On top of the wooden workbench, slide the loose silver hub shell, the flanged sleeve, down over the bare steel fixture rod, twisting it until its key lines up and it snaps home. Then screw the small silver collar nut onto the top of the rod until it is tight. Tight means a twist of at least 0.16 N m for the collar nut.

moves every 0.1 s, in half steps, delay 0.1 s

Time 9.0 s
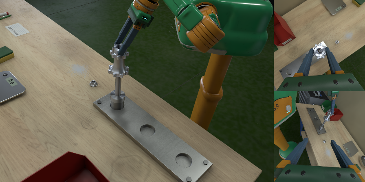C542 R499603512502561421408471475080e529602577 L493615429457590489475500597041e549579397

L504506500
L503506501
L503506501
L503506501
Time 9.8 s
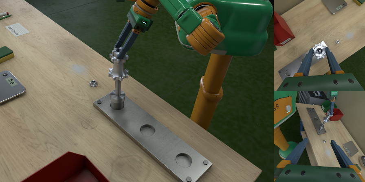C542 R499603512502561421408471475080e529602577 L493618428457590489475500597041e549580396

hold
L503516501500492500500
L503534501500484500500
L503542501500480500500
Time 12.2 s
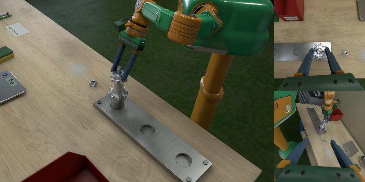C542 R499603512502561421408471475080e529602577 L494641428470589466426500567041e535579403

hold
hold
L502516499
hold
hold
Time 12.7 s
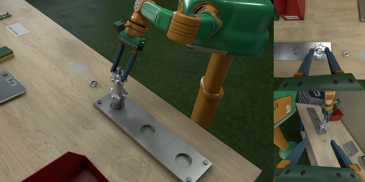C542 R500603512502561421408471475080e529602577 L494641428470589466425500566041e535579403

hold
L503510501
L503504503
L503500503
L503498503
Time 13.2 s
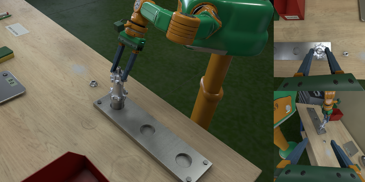C542 R499603512502561421408471475080e529602577 L494641428470589466425500566041e535579403

L505496502
hold
hold
hold
L503498503500500500515
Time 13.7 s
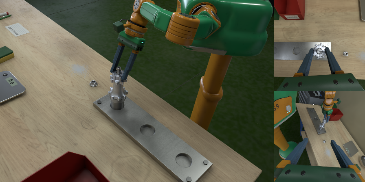C542 R499603512502561421408471475080e529602578 L494641428471590467425500566041e536579403

hold
L503500503
L503502501
L502502499502500499506
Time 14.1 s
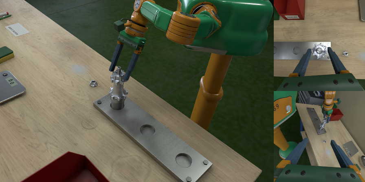C542 R499603512502561421408471475080e529602578 L494640428470589466425500566056e535579403

L502500499
L503482501500500500504
L504454500
L497438508503502501500
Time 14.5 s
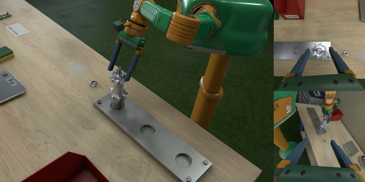C542 R499603512502561421408471475080e529602577 L494638428471590467425500566066e537578403

L482438525511506504500
L469454539520510507497
L459480552525512509500
L453498559529514512500
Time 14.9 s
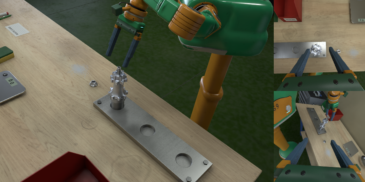C542 R499603512502561421408471475080e529602577 L490627434467592478428491569063e536575404

L452504562532514513500
L455516558530514509496e486510504
L459538557525512502500
L465562550515508496500
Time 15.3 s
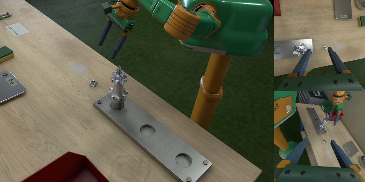C542 R499603512502561421408471475080e529602578 L480629447462592500435473572059e533577406

L472584540507504486500
L479594533501502482496
L480598530498500481500
L481596528497500482500
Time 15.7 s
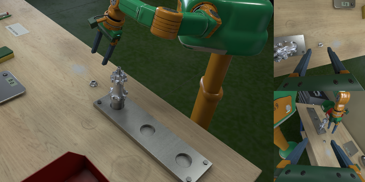C542 R499603512502562421408471475080e529601578 L474647456473596504434478572055e522583414

L483592527497500484500
L486582523498502486497
L489570520499502487500
L492548512499500492500
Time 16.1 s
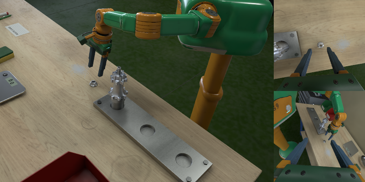C542 R499603512502562421408471475080e529601578 L470666461486599502432489573052e513592425

L498524505501500497500
hold
hold
hold
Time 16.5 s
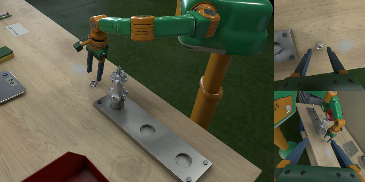C542 R499603512502561421408471475080e529602578 L470670463489599502432491573052e513594427

hold
hold
L502500499
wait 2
L497520499497498488494
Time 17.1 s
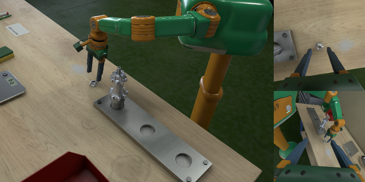C542 R499603512502561421408471475080e529602578 L469670463488599502432490573052e513594427

L494538502495498478490
L498542505497500482500
L502532504499500494495
L504520498500500500500
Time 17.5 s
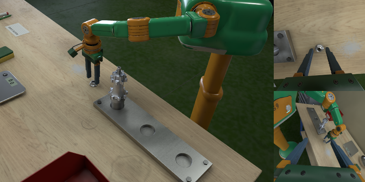C542 R499603513502561421408471475080e529602578 L469678464501600500431500572037e510601437

L503510497
hold
hold
hold
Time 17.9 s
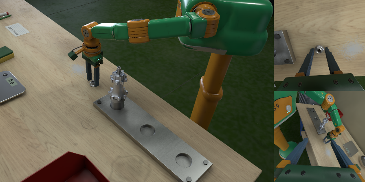C542 R499603512502561421408471475080e529602578 L469680463500600500431500572037e510602437

L502500499500500500463
L504500498
hold
hold
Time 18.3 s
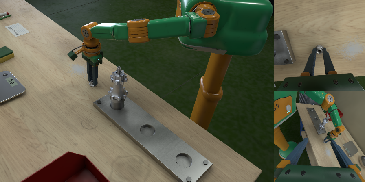C542 R499603512502561421408471475080e529602578 L469680463500600500431500572021e510602437

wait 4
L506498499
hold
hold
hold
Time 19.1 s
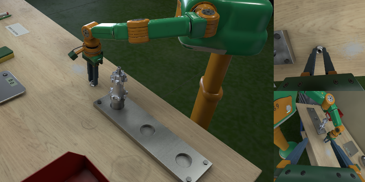C542 R499603512502561421408471475080e529602578 L469680463500600500431500572021e510602437

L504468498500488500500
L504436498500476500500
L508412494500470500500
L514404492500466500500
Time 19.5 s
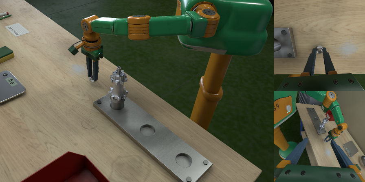C542 R499603512502561421408471475080e529602578 L469668463499600500422500562022e511595434

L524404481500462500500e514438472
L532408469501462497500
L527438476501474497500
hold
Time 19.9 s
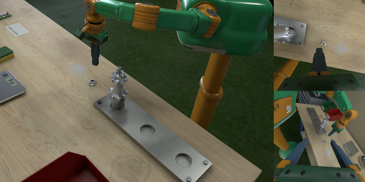C542 R499603512502561421408471475080e529602578 L473650459499600500409498542000e515584426

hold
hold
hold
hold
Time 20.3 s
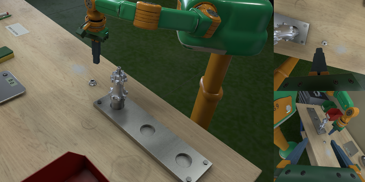C542 R499603512502561421408471475080e529602578 L473650458500600500409500541000e514584427

L504504500501502502540
L498524505500508504540
L492548512501516508540
L487564521500522511520
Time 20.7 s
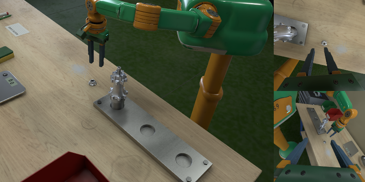C542 R499603512502561421408471475080e529602578 L472656460497600500411497546050e514586427

L485568522501524513500
L487564521501522513500
L492552517502518510500
L496530511501512506500
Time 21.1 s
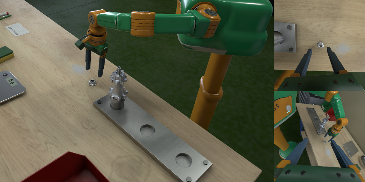C542 R499603512502561421408471475080e529602578 L469669464490599502420491559052e512593429

hold
hold
hold
hold
hold
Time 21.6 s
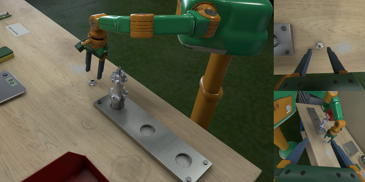C542 R499603512502561421408471475080e529602578 L469670465489599502421490561052e512594430

L502500499
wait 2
L497518497498500490494
L494536496498500479490
L496540502498500481500
L501534502499500492495
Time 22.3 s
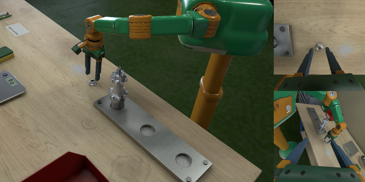C542 R499603512502561421408471475080e529602578 L468675465498600501421498561042e510600438

L502520499
L504510498
hold
hold
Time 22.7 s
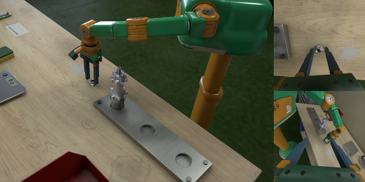C542 R499603512502561421408471475080e529602578 L468679465500600500421500561037e510602439

hold
L504500498500500500463
L504500498
hold
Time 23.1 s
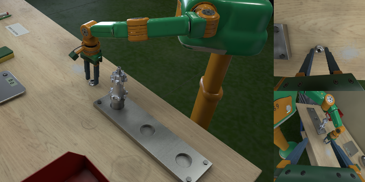C542 R499603512502561421408471475080e529602578 L468679465500600500421500561021e510602439

hold
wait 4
L506498498
hold
hold
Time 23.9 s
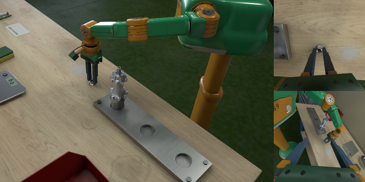C542 R499603512502561421408471475080e529602578 L468679465500600500421500561021e510602439

hold
L504470500500490500500
L506438499501480502500
L509414496500474500500
L515404489500470500500
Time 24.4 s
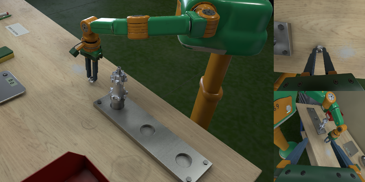C542 R499603512502561421408471475080e529602578 L468671465499600500416499553021e510595436

L523402477499468498500
L533406466501468497500
L538408462501468497500
L541412459499468498500
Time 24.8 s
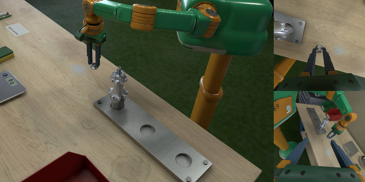C542 R499603512502561421408471475080e529602578 L472650460498600501406498533021e515583426

L541414459499468498500
L543414458499468498500
L546420454500468496500
L552434448500468496500e542472465
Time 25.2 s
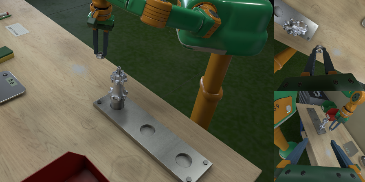C542 R499603512502561421408471475080e529602578 L479632451498600500401498510021e523575417

L557462439499468498500e548484455
L561486435499470498500
L555500441498476496500
L544504455498482496500
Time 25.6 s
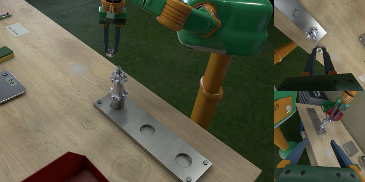C542 R499603512502561421408471475080e529602578 L490625438498600501401498488021e534575406

L527502476498490496500
L511500491499496498500
hold
hold
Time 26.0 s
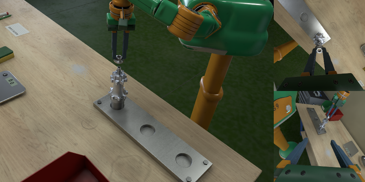C542 R499603512502561421408471475080e529602578 L494625432500600500402500482021e536576404

hold
hold
L505502491
L507506482
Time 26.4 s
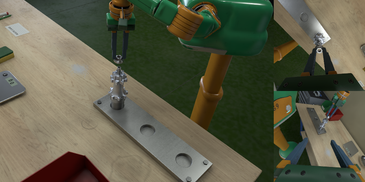C542 R499603512502561421408471475080e529602578 L494625432500600500402499482021e537576403

L507510480
L506512484
hold
L504502498
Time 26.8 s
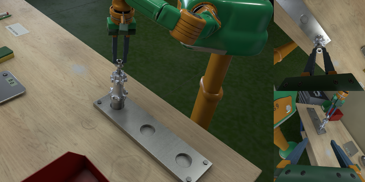C542 R499603512502561421408471475080e529602578 L495627428500600500402500482021e538578401

hold
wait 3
L501500502
hold
L501498502
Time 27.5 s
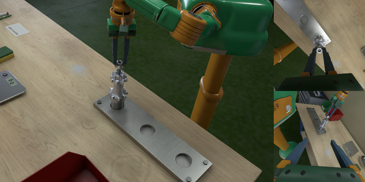C542 R499603512502561421408471475080e529602578 L495628429500600500402500482021e538578402

hold
hold
L503500501
L503502501
L503506501
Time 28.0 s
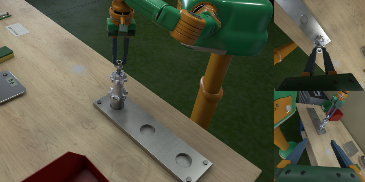C542 R499603512502561421408471475080e529602578 L494628429499600500402499482021e538578402

L504508500
L504508500
L503508501
L503510501
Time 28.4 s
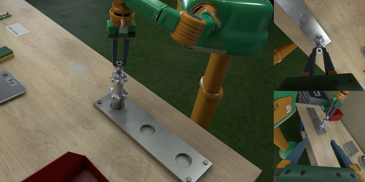C542 R499603512502561421408471475080e529602578 L495629429499600500402499482021e538579401

L503510501
L503510501
L503508501
L503508501
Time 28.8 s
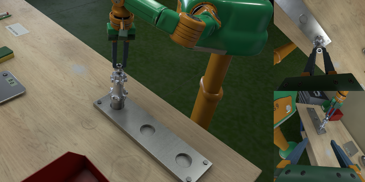C542 R499603512502561421408471475080e529602578 L495632429500600500402500482021e538580401

L503510501
L503510501
hold
hold
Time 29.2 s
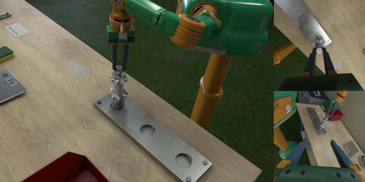C542 R499603512502561421408471475080e529602578 L495634429500600500402500482021e538580401

hold
L503500501500524500500
L503500501500566500500
L503500501500596500500
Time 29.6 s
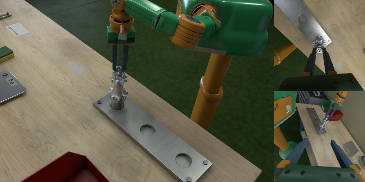C542 R499603512502561421408471475080e529602578 L495634429500600500400500495021e538581400

L503502501500606500500
L503502501500608500500
L503502501500610500500
L503502501498610501500
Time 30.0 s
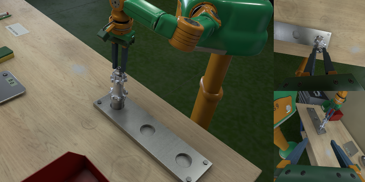C542 R499603512502561421408471475080e529602578 L494634429500600500425500566021e538582400

L503502501500610500500
L504502500500610500500
L504502500500610500500
L504502500500610500500
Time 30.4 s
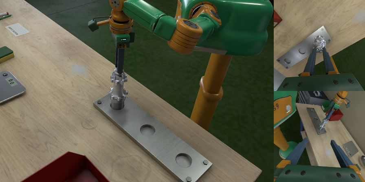C542 R499603512502561421408471475080e529602578 L494634429500600500495500600021e537584400

L504502498500610500500
L504500498498608501500
L504500498498610501500
L504502498497610499500
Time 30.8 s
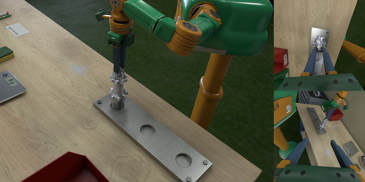C542 R499603512502561421408471475080e529602578 L495634429500600500568500573021e537585400

L504502498497610499500
L503502497498610501500
L503500497500610500500
L501502497497608499500
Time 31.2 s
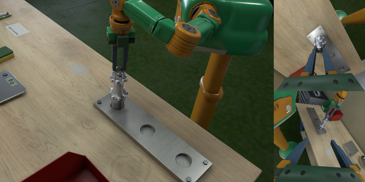C542 R499603512502561421408471475080e529602578 L495635429500600500600500501021e537587400

L501502497497608499500
L501502497498594501500
L501502497500566500500
L501502497497544499500
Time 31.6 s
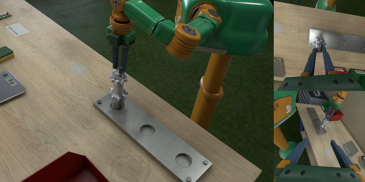C542 R499603512502561421408471475080e529602578 L495635429499600500576500435021e536588400

L501502497498536501500
L501502497500536500500
L501502497500536500500
L501504497498552501500
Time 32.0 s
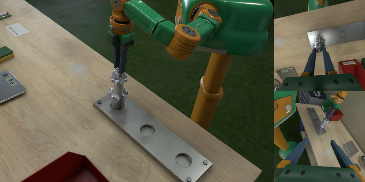C542 R499603512502561421408471475080e529602577 L495635429500600500556500417021e536588400

L501502497497580499500
L501502497497600499500
L501502497497608499500
L501502497498586501500
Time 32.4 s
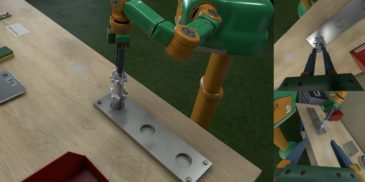C542 R499603512502561421408471475080e529602577 L495635429500600500499500400021e536589400

L501502497498542501500
L499502498498512501500
hold
hold
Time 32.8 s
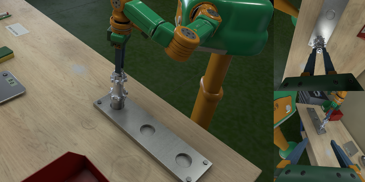C542 R499603512502561421408471475080e529602577 L495635429500600501470500405021e536589400

L501502497498502501514
L499500498498500501500
L500500500498486501500
L500502500498466501500
